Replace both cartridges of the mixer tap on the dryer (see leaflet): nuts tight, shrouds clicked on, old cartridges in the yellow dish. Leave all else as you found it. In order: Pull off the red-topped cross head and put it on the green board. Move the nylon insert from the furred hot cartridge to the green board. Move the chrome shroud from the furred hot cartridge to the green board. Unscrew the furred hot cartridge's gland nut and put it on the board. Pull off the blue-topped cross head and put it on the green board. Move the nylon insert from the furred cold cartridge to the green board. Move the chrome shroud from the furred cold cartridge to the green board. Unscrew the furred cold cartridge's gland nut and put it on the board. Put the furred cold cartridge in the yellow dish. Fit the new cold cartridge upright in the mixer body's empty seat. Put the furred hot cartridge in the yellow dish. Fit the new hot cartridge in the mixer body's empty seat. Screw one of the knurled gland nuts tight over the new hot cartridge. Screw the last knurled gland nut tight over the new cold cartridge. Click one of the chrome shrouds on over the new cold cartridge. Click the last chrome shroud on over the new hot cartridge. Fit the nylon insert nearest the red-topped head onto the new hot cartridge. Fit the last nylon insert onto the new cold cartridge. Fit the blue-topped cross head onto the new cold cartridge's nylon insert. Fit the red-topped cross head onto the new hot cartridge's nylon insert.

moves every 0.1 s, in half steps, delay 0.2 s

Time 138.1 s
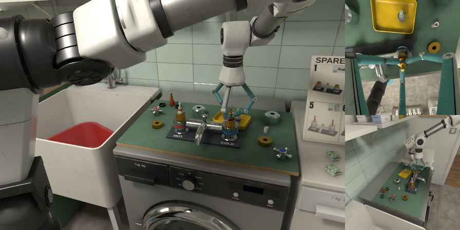C529 R542614434500600500553500415020t500484667i514508668m486508668e546499355

R484442503
R461448512
R437454520500498500500t500499500
R408466532e506510534
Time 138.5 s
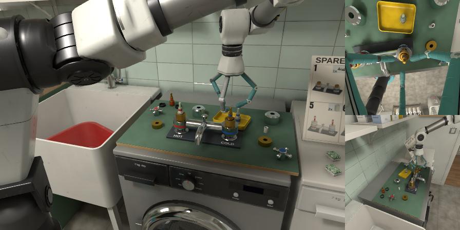C529 R539605435500600500553500415043t500472667i524514668m476514668e544496352

R390474537500498500500e509520551
R379486543500496500500e512532565
R377496543e513540575
R383508539e513550579
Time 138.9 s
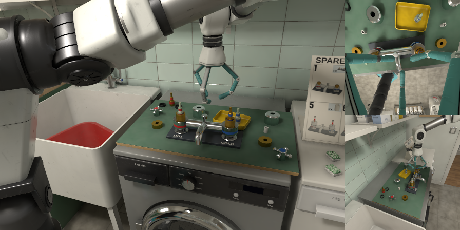C529 R522600441501600500554500416044t500472667i524514668m476514668e545498360

R394516536500498502500
R418526527
R445534519
R471542508
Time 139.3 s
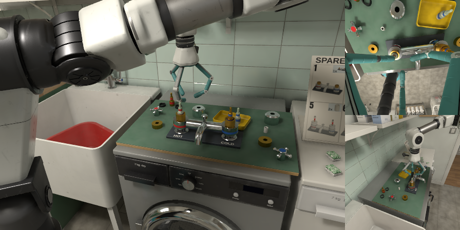C529 R503603448500600500555500417044t500472667i524514668m476514668e547507374

R486544501
R496530498
R498514496
hold
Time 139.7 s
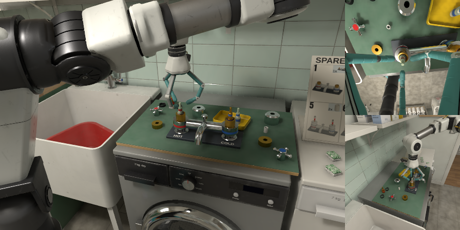C529 R499610449500600500555500417044t500472667i524514668m476514668e547512379

hold
hold
hold
hold
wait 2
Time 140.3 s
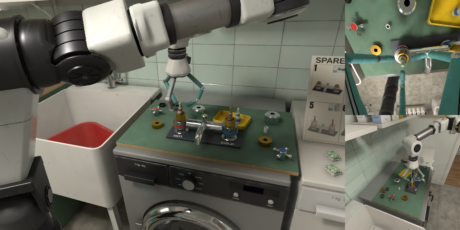C529 R499611449500600500555500417044t500472667i524514668m476514668e547511379

hold
R498508498t500505500i496497500m504497500
R498518498
R498524498t500505500i496497500m505498500
R498520498t500505500i496498500m505498500
Rt500505500i495498500m505498500
R498504498t500505500i495498500m504497500
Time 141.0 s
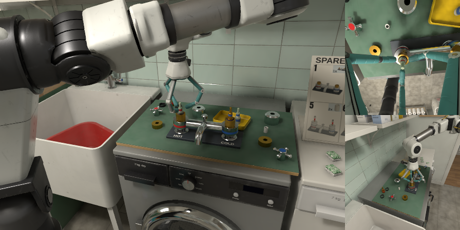C529 R500614449500600500555500417033t500477667i520511668m480512668e547512380

Rt500505500i496497500m504497500
R498498498t500505500i496497500m504497500
Rt500505500i496497500m504498500
Rt500505500i496498500m504498500
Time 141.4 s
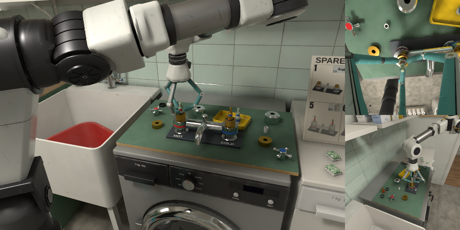C529 R500615449500600500555500417020t500484667i514508668m486508668e547513380

Rt500505500i496498500m504498500
Rt500505500i496498500m501500500
Rt500501499i498499498m502499498
Rt500503497i496497496m505497496
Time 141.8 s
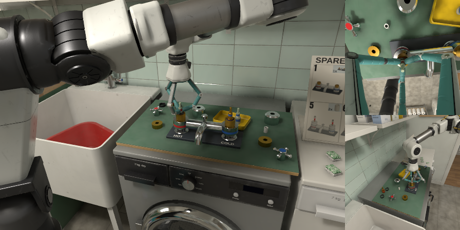C529 R500615449500600500555500417011t500489668i511506668m489506668e547513380

Ri495497496m506496496
R498494498t500502498i496498498m504497498
R498480498t500502499
R498462498i497498499
